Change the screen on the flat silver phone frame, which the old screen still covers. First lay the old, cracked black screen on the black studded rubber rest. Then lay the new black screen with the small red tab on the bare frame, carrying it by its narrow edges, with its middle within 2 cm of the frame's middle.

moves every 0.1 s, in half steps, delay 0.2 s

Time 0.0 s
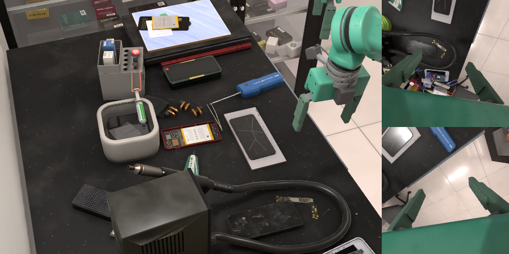C546 R580702548497600497499503600104e667678566 L566701457491599505596507529104e661669453

hold
B504499505
B513497518
B525494536
B537492552
B544491562
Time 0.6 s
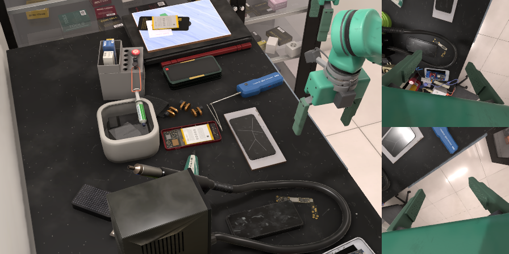C546 R576702545497600497496503600104e664678566 L565702453491599505595507532104e660669452

B547491566
B546491565
B541492557
B531493544
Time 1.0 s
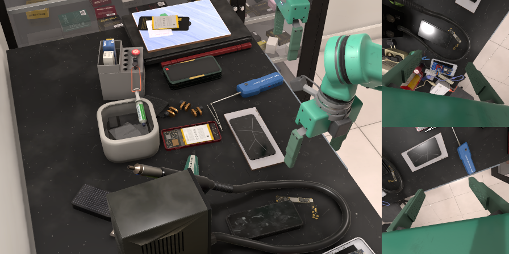C546 R551702523498600496478503597104e636678561 L557701431490599503587507549104e652669448

B519496527
hold
hold
hold
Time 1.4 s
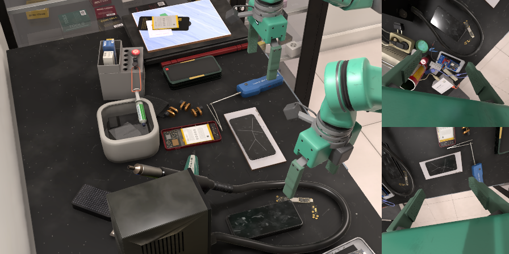C546 R538702507498600496467503594104e615678553 L554701416490599502581507558104e646669444

hold
hold
hold
hold
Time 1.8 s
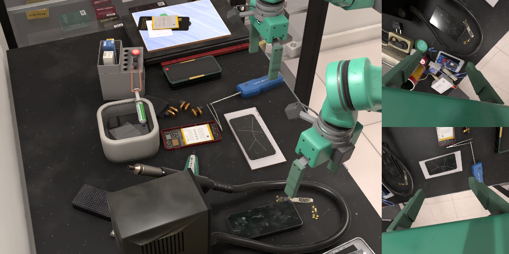C546 R539702508498600496467503594104e615678553 L555701417490599502581507558104e647669444

R499518508509498505500
R496536516520494513500
R493556521529490524500
R483560522534488533500
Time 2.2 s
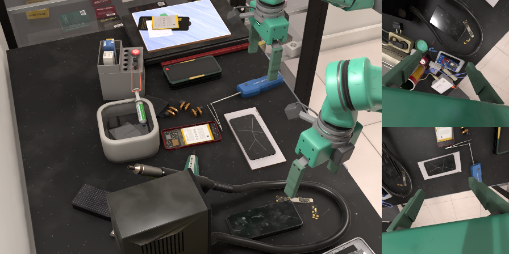C546 R539704509496600499466499594104e615678553 L555701417490599502581507558104e647669444

R469562518534484547500
R454552508530480557500
R442538494521476564500
R436526483510472568500
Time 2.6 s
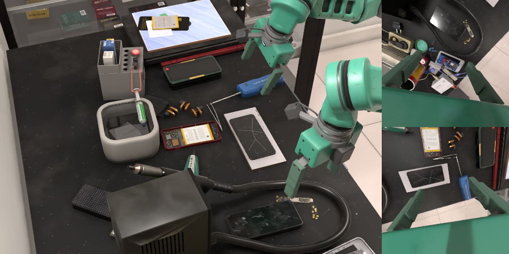C546 R534716513470594519462470587104e618687560 L555701417490599502581507558104e647669444

R434514470500470569500
R434502464490466567500
R437494461483464562500
R441490461479462560500
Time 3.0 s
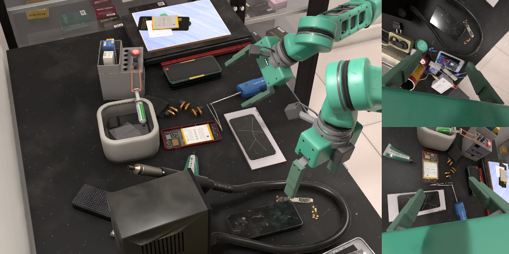C546 R522720509430570516466448578104e623691572 L555702417490599502581507558104e647669444

R452492471476460553500
R460494482475460545500
R475500494479464533500
R488504500485474522500
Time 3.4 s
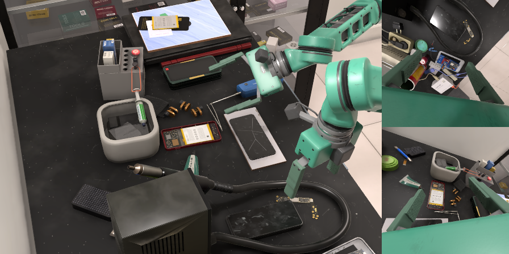C546 R511718502409539487466446577104e632688579 L555701417490599502581507558104e647669444

R495508503490480511500
R497508504493484507500
R499510506493484507500
R499510506493484507500
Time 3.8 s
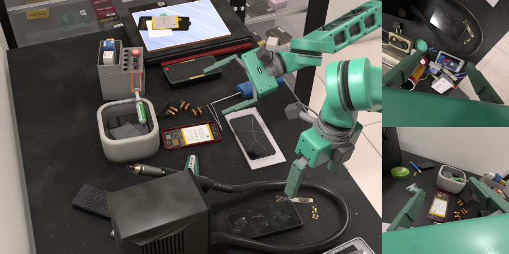C546 R509719502409525468459449576104e643686575 L555701417490599502581507558104e647669444

R495498509490486511500
R495498507491484509473e510476445
R506512501492474503500e514496431
R519534493493460495500e511512411
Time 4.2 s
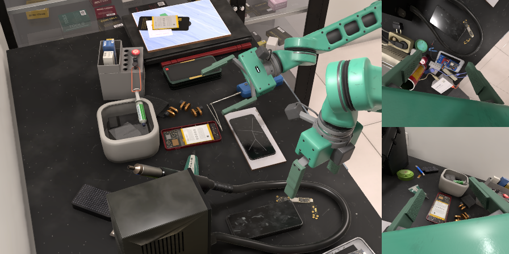C546 R508720503411518458455451575104e647682567 L555702417490599502581507558104e647669444

R530548490492452489500e496526402
R539544483492444485500
R548546477497438479500
R556546474506432473500
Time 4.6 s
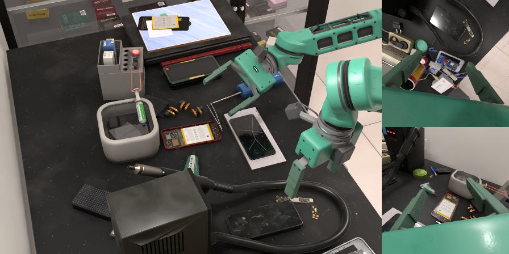C546 R512726502425517436436456563089e649683552 L555702417490599502581507558104e647669444

R560546476512432469500
R559542484521436469500
R556540492527438469500
R550536501535442471500
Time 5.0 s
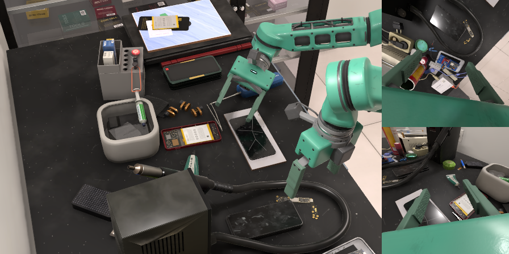C546 R523735498463531413409469528077e638689542 L555701417490599502581507558104e646670444

R541532512538444471500
R530526518542452476500
R517518523539462481500
R509512522534472489500
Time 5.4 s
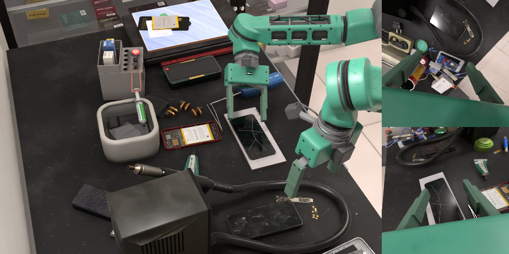C546 R532743499504554416402487487077e625692544 L555701417490599502581507558104e646670444

R503508519525478494500
R500506512517486496500
hold
hold
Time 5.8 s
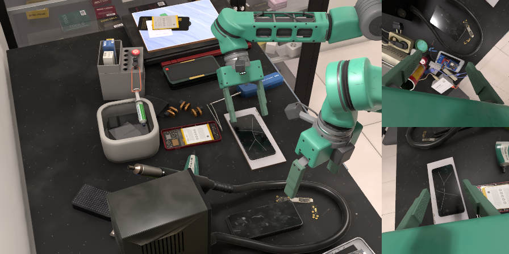C546 R534745503522570432405499468077e615692546 L555702417490599502581507558104e646670444

hold
hold
R509514483
R515530468
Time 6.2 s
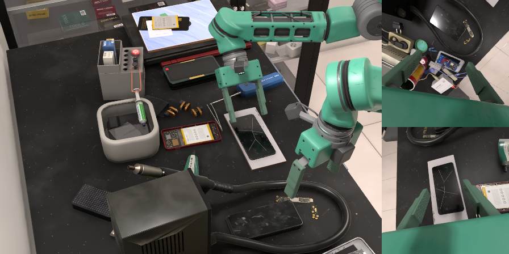C546 R534746504523571433406500467077e613692546 L555702417490599502581507558104e646670444

R520542462
R512540471
R506532485500502500500
R501522494
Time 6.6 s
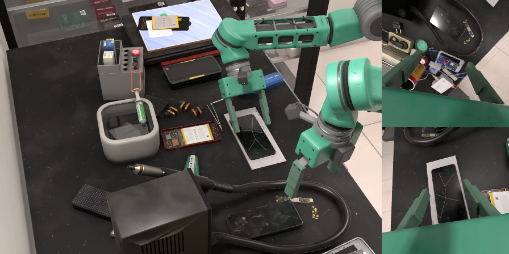C546 R536751498524571434406500466077e614693547 L555702417490599502581507558104e646670444

R500514500
R500508500
hold
R500502500
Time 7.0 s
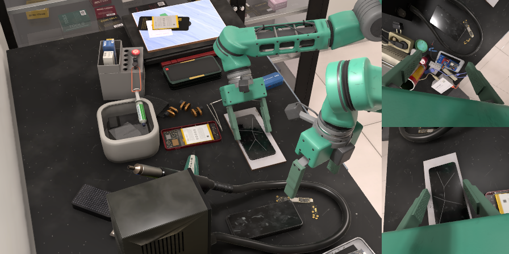C546 R537755497523571433406500467077e615694547 L555701417490599502581507558104e646670444

R500502500500500500496
hold
hold
hold
hold
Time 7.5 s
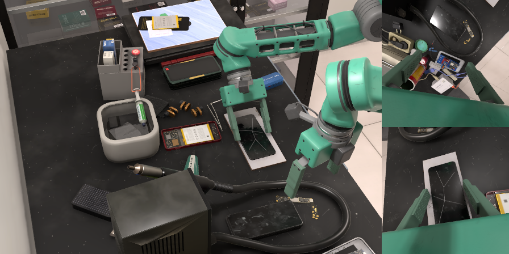C546 R537756497523571433406500467077e615694547 L555701417490599502581507558104e646670444

hold
hold
R500502500
R500504500
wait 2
R502504500500500500495
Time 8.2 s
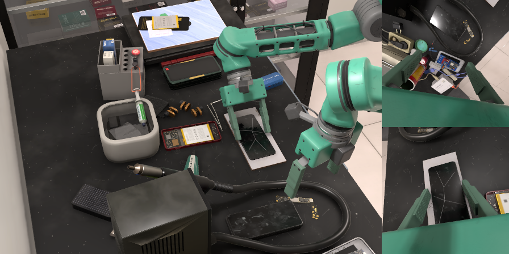C546 R537756497523571433406500467073e615694547 L555702417490599502581507558104e646670444

hold
hold
hold
hold
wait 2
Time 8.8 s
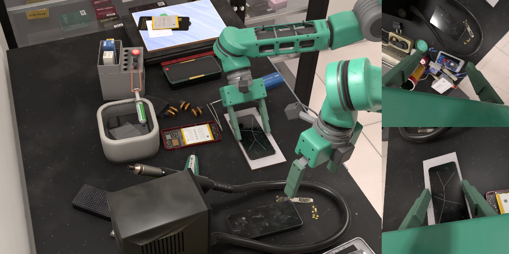C546 R537756497523570433406500467072e615694547 L555702417490599502581507558104e646670444

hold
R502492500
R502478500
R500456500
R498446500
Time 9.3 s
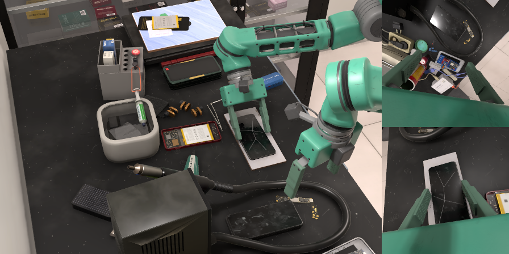C546 R537755497523571433405500467072e615694547 L555702417490599502581507558104e646670444

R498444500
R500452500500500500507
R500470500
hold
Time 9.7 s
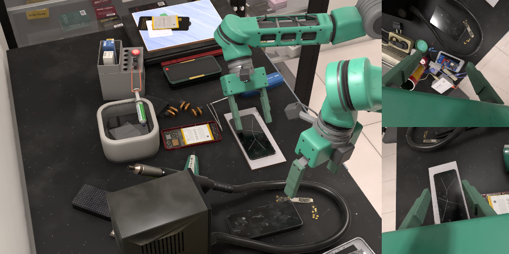C546 R537745497523571433405500467072e616692547 L555701417490599502581507558104e646670444

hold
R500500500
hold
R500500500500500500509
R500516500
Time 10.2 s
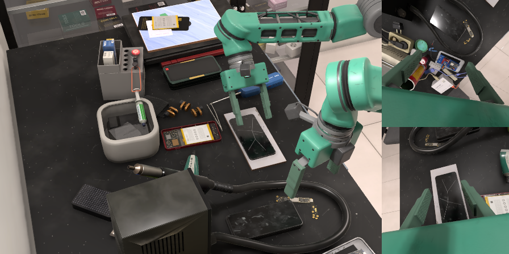C546 R537743497523571433405500467069e616691547 L555701417490599502581507558104e646670444

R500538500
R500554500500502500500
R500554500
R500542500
